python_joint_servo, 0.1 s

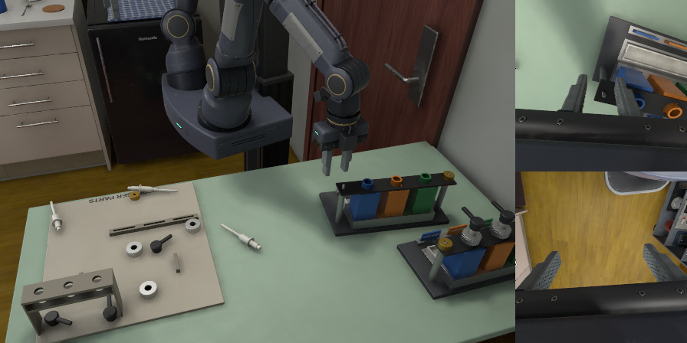R joints 20 -22 18 115 -13 85 -2, 251 -279 305, 0 0 -100, 0 100 0, 110. L joints 85 2 -22 103 7 55 -27, -26 575 156, -1 1 -100, -99 13 1, 36. Torso joints 533. Base. Camera 510 1196 775, -37 -69 -62, -88 47 1
right.servo_j([0.354, -0.389, 0.317, 2.005, -0.232, 1.490, -0.041])
right.gripper.move(0.110)
left.servo_j([1.479, 0.042, -0.377, 1.804, 0.131, 0.956, -0.470])
left.gripper.move(0.036)
torso.move(0.533)
base.move(0.000, 0.000, 0.000)

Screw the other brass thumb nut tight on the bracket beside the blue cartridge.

right.servo_j([0.354, -0.389, 0.316, 2.004, -0.231, 1.490, -0.042])
left.servo_j([1.382, -0.032, -0.306, 1.924, 0.042, 0.898, -0.307])
